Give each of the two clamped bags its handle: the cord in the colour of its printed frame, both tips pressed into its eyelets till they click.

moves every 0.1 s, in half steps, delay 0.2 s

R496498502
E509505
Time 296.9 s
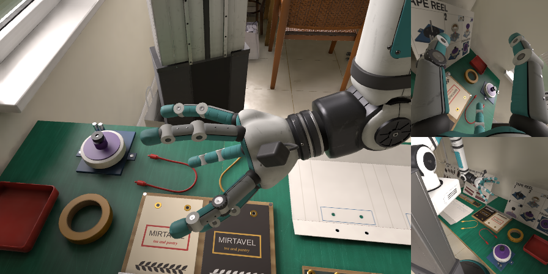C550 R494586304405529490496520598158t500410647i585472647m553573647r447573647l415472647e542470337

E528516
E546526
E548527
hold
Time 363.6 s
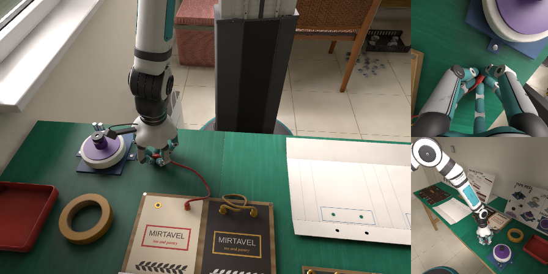C550 R468654364487599503558505581017t500484647i517494647m510514647r491514646l485495646e501501399

Rt500506500m499499500l498500500
Rt500502499i497501499m498497498r501498499l502501499
Rt500504496i492503496m495493495r504494497l507503496
Rt500505496i491503496m494491494r505493496l509503496
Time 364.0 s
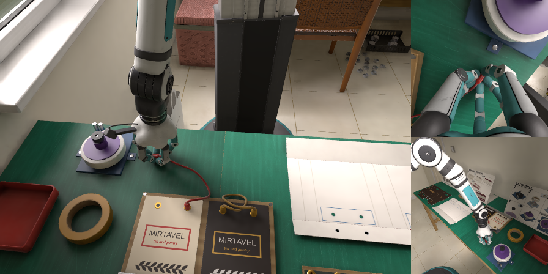C550 R468654364487599504558505581012t500489648i518494647m508512648r490514646l485495646e501501399

R500504504m495492495
R500496504l507503497
R500488504
R502476504
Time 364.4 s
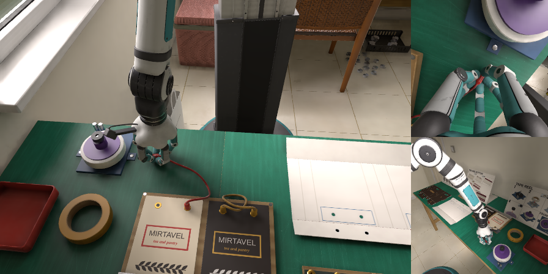C550 R468654364487599504558505581011t500489646i516494646m508511647r491513646l487495646e501501399

R501464502
R501456502
R502454504
R501456502
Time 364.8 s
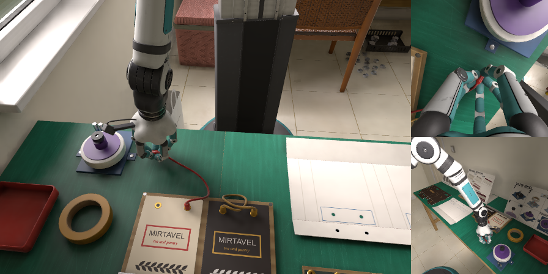C550 R468649365487599504558505581011t500489647i516494647m508511647r491513646l486495646e503495401

R501464502
R500480500
R501494502
hold
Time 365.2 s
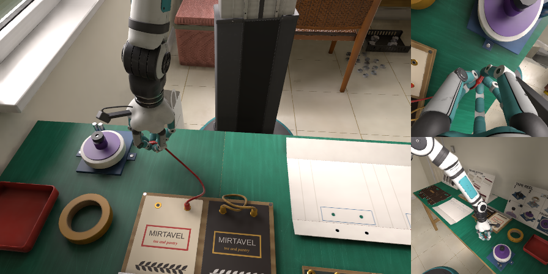C550 R468640365487599504558505581011t500489647i516494647m508511647r491513646l486495646e504489403

hold
R505492482495496509500t500512493i484506490m490485489r508487492l515506491
R510488462485496516500t500520486i472510480m483476478r515477481l527510480
R514488455472504511500t500526480i465512471m478469469r520471473l534512471
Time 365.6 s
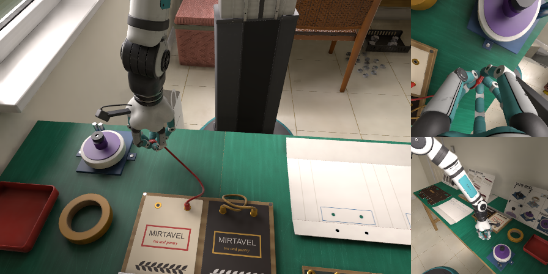C550 R468640363484599502557507582010t500489646i516494646m508511647r492513646l487495646e505489402

R511490459464514504500t500525481i466511472m479471470l532511472
R508492467464518495500t500524482i472510476r518472474l531511473
R508494474466520490500t500520486i476509481m482475477r515476480l526509479
R503496479470520488500l527509479
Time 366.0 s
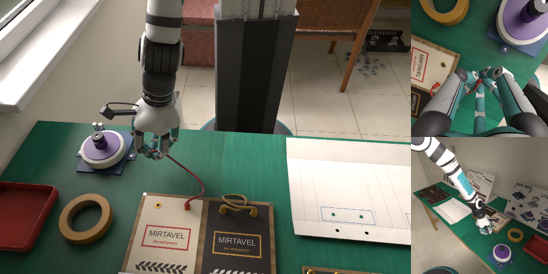C550 R470638353480596481563528573008t500491645i511495644m507510646r493512645l489496645e507486403

R504498476468520484500t500523483i472510477m480471472r518473475l530511474
R507498472463524478500t500521486i475509481m482474476r516476479l527510479
R506498475467518474500t500520486i476509482m482475477r515477480l526509480
R501498479477508476500t500522484i473510478m480473473r517474477l529510476
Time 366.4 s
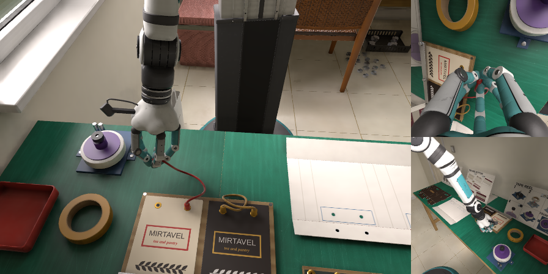C550 R471637346486591460578535552008t500491645i511495644m507510646r493512645l489496645e504487404

R503500483483504475500t500525481i470511474m479470469r518472473l532511472
R503500483485502474500t500522484i474510479m481473474r516474477l528510477
R502500481491498473500t500518488i479508484m484477480r513479483l523508482
R504502480497496470500
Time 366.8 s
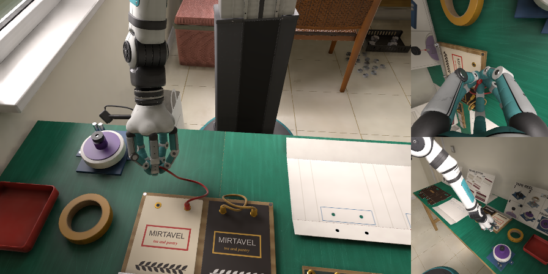C550 R472637341501585448586526544008t500491645i511495644m507510646r493512645l489496645e498491406

R501502479501494470500t500519487i477509483m483476479r514477482l525509481
R503504479507492472500t500518488i479508484m484477480r513479483l524508482
R504506476516488477500
R505510473523486482500
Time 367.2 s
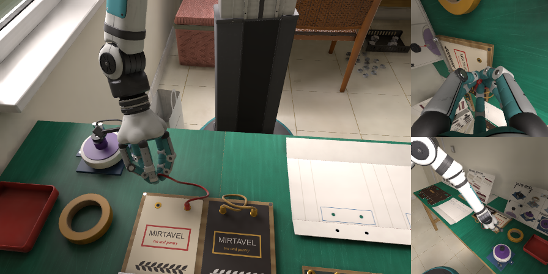C550 R473638336522583449587506548008t500490646i511495644m507510646r493512645l489496645e494498406

R506512475524486486500
R505518478523488493500
R504518480518492500500
hold
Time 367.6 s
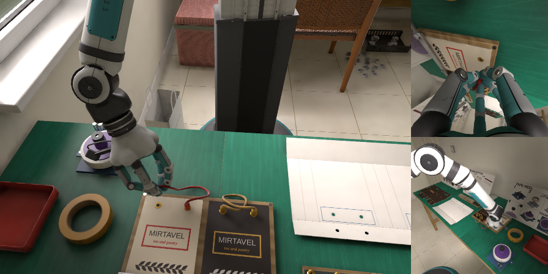C550 R474642330536588468582488557008t500490646i511495644m507510646r493512645l489496645e494509402

R502500499503500501500
hold
hold
hold
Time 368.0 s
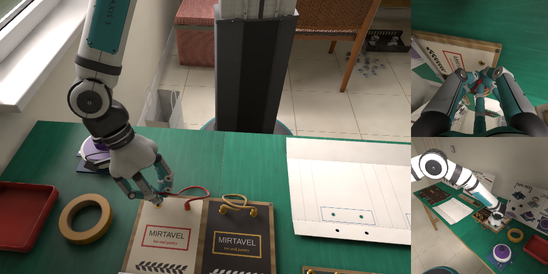C550 R474643329536589472581486557008t500490646i511495644m507510646r493512645l489496645e495512400

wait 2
R500500500496500495500
R496502497489500492500
R492504497488500488500
R492504497487500486500
R495508498488502488500
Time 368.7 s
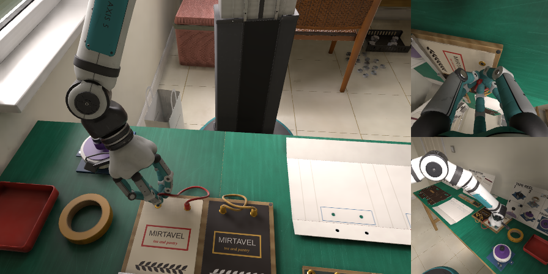C550 R474644328539586468580485558008t500490646i511495644m507510646r493512645l489496645e493515401

R497508499491502491500
R500506500
R501506502497500499500
R501508502
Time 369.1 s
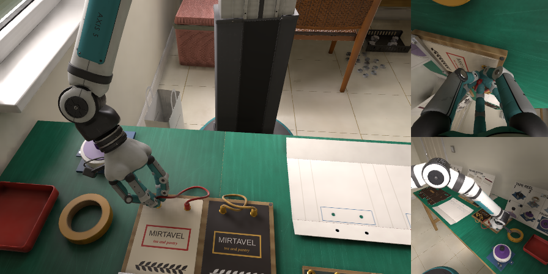C550 R473646327546580462579482558008t500490646i511495644m507510646r493512645l489496645e490521403

R501508502
R503510501
R505512502t500519487i477509483m483476478r514477481l525509481
Rt500521484i474510479m481473474r516475477l528510477
